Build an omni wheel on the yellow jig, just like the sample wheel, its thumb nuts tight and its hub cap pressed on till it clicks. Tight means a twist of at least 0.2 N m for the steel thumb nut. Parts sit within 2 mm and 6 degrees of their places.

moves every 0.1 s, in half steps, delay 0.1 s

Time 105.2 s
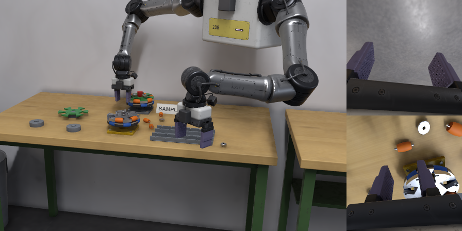C517 R445633725499600500595501469043e459531783 L515609535500600500566500425094e594569554

R502546499
R500544500
R498528501
hold
hold
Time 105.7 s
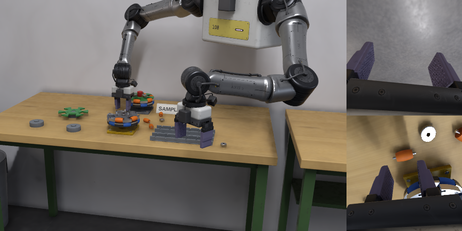C517 R445643725500600500595500469043e459538780 L514609535500600500566500425094e594569554

hold
hold
R500520500
R500540500
R503544498
R502538499
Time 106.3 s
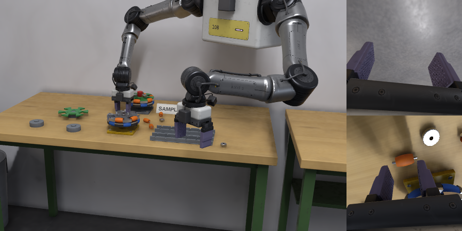C517 R445648725500600500595500469043e458541779 L514609535500600500566500425094e594569554

R501532502
R500524503
R500512500
hold
hold
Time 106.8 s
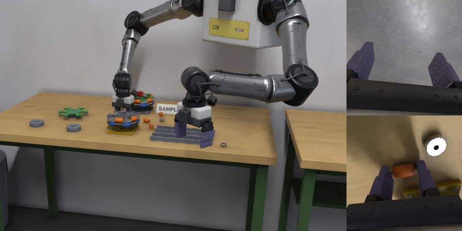C517 R445655725499600500595500469043e459546777 L514609535500600500566500425094e594569554

R500500500499500498479
hold
hold
hold
hold
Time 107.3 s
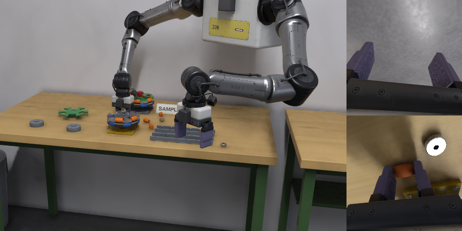C517 R445655725500600499595500469033e459546777 L514609535500600500566500425094e594569554

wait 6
R502498499
hold
R500500500
hold
R500498500
R502484499
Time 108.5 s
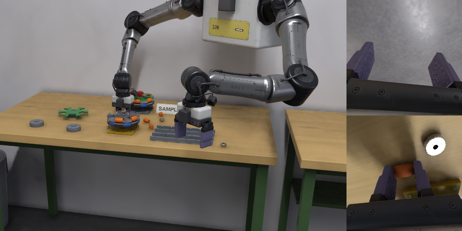C517 R445655725500600499595500469033e459546777 L514609535500600500566500425094e594569554

R504466495500498500500
R505448486500496500500
R508436477500492500500
R514430465500490500500
R516432455500488500500
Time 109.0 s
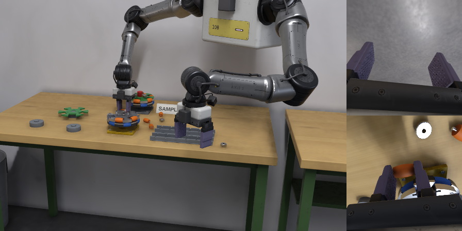C517 R446642721500600499596500474033e458540779 L514609535500600500566500425094e594569554

R518452454502490499500
R518478457502492499500
R515502466500494500500
R509514478
R504512489500498500500
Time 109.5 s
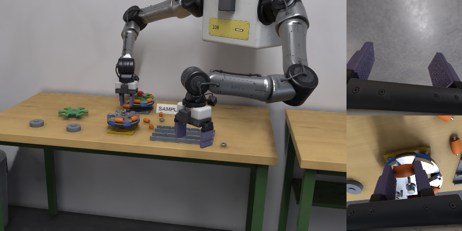C517 R451634710500600500598500481033e457540777 L514609535500600500566500425094e594569554

R500506497
hold
hold
R500508500
R500516500
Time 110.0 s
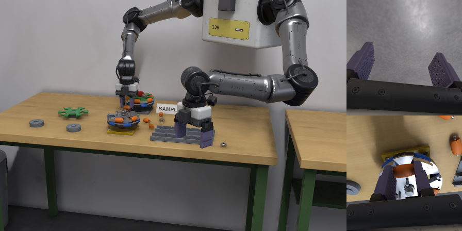C517 R451636710500600500598500482033e457542776 L514609535500600500566500425094e594569554

R500516500
R500510500
R500506500
R500504500500500500510
R500502500500500500507
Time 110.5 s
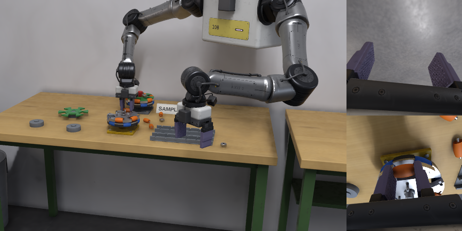C517 R451639710500600500598500482033e457544775 L514609535500600500566500425094e594569554

hold
hold
hold
hold
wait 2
R504484502500502500500
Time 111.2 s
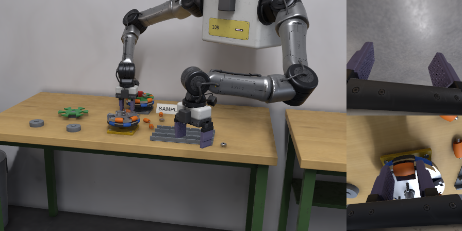C517 R451639710500600500598500482040e457544775 L514609535500600500566500425094e594569554

R509468506500504500503
R521470512500516500500
R536486518500530500500
R551504524500540500500
R559520528500548500500
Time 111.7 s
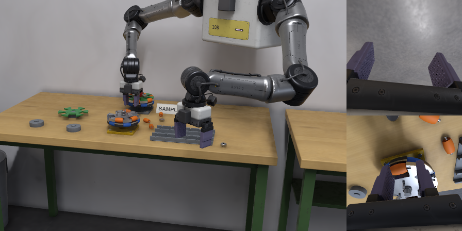C517 R457634713500600500594500466042e458540779 L514609535500600500566500425094e594569554

R560530530500552500500
R556532528500550500500
R548530524499542498500
R536526518499534498500
R520516510500520500500
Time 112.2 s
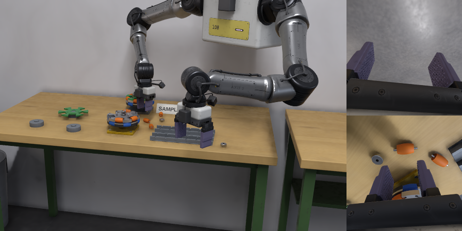C517 R472641720500600500571500429043e461542782 L514609535500600500566500425094e594569554

hold
hold
hold
R500520500500498500500
R500540500e498524487
R502544499500496500500
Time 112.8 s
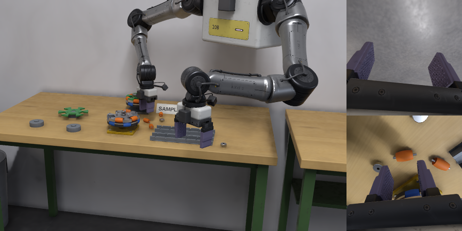C517 R473644721500600500567500426043e462544781 L514609535500600500566500425094e594569554

R499538498
R498532501
R500524500
hold
R500502500
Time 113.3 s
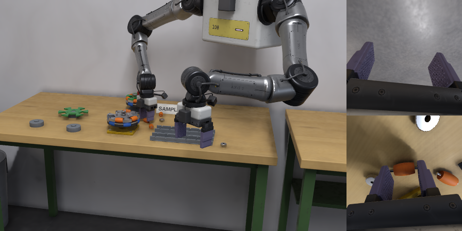C517 R473654721500600500568500427043e462551778 L514609535500600500566500425094e594569554

R500500500500500500479
hold
hold
hold
hold
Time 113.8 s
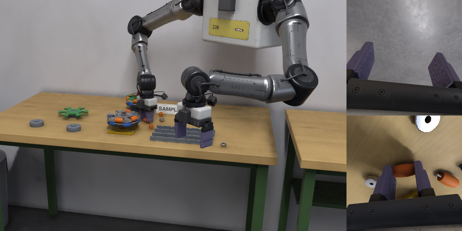C517 R473655721500600500568500427033e462551778 L514609535500600500566500425094e594569554

hold
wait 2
R499482498
R497460492500504500500
R490442480500516500500
R482432466500526500500
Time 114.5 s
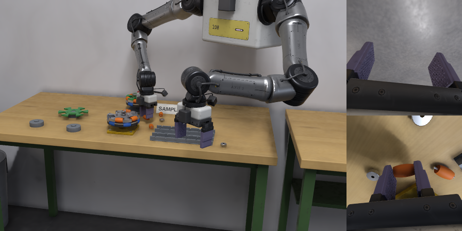C517 R473649719500600500566500425033e462549779 L514609535500600500566500425094e594569554

R475428446500534500500
R468432434500536500500
R468458434500532500500
R472486443500526500500
R480506457500518500500
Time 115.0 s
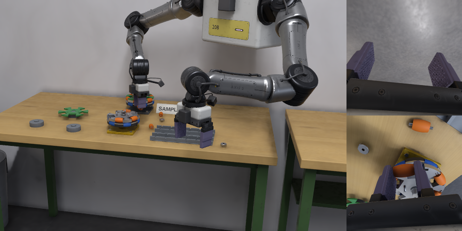C517 R465633704500600500541500409033e459547776 L514609535500600500566500425094e594569554

R487516472500512500500
R493512488
hold
hold
hold
hold
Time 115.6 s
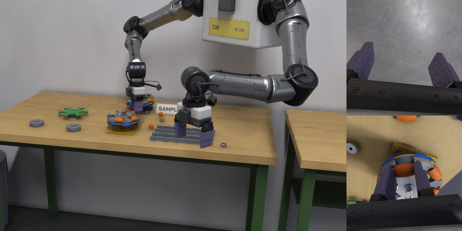C517 R463635699500600500534500406033e458552772 L514609535500600500566500425094e594569554

R500510500500502500500
R500518500
R502516499500502500500
R502510499
R500508500
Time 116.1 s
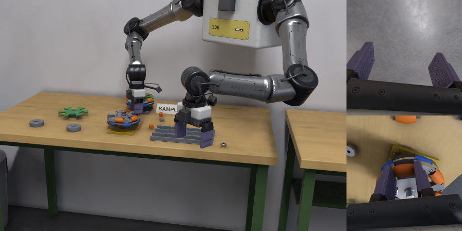C517 R463638699500600500532500405033e458554771 L514609535500600500566500425094e594569554

R500506500500500500510
R500504500500500500507
hold
hold
hold
hold
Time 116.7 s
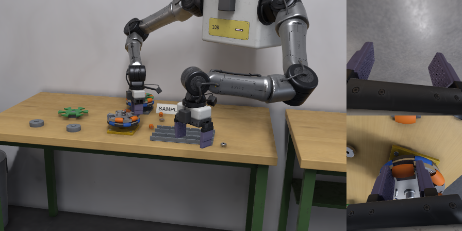C517 R463639699500600500532500405042e458555771 L514609535500600500566500425094e594569554

hold
hold
R501498502
R501492502
R500486500
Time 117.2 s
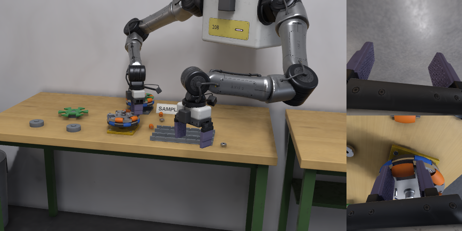C517 R463639699500600500532500405040e458555771 L514609535500600500566500425094e594569554

R499484498
hold
hold
R500500500
hold
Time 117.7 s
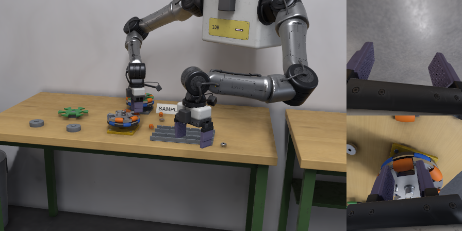C517 R463636699500600500532500405040e458553771 L514609535500600500566500425094e594569554

R503498500500500500503
R520494503500506500500
R539492506500512500500
R558504507500518500500
R568520507500522500500e512522499
R558536504500520500500
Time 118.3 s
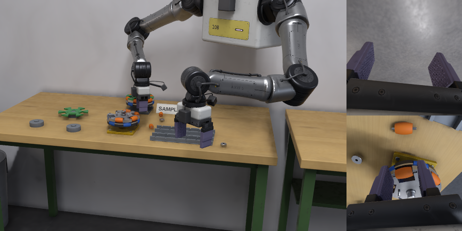C517 R470636700500600500524500403043e459554773 L514609535500600500566500425094e594569554

R537538502500516500500
R517526502500510500500
R504508502
hold
hold
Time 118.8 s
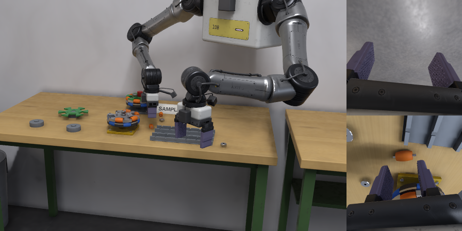C517 R480643701500600500512500401043e462560772 L514609535500600500566500425094e594569554

R500520500
R498540501500498500500
R500546500
R500540500
R500530500
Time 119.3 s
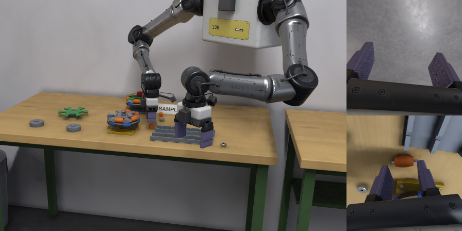C517 R479649701500600500513500401043e463563770 L514609535500600500566500425094e594569554

R501522502
R501512502
R500504500499498498500
hold
R500500500500500500479
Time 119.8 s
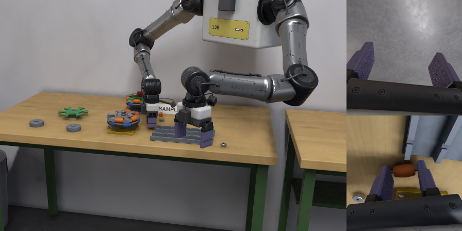C517 R480655701500600500514500401043e465566769 L514609535500600500566500425094e594569554

R500500500
hold
hold
hold
hold
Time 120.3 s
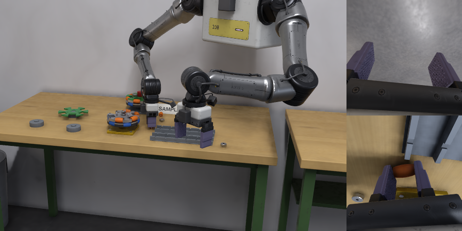C517 R479655701500600500514500401033e465566769 L514609535500600500566500425094e594569554

hold
hold
R499478498
R494454499
R479430496500496500500
R464414492500494500500
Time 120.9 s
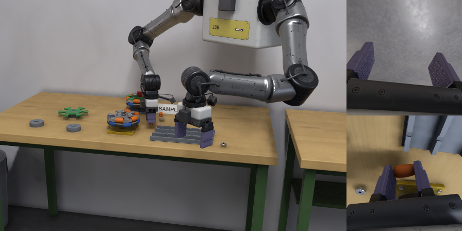C517 R478648701500600500514500401033e464563770 L515609535500600500566500425094e594569554

R442408486500492500500
R423410481500488500500
R404426475500488500500
R393450471500488500500
R387486470500488500500e476492471
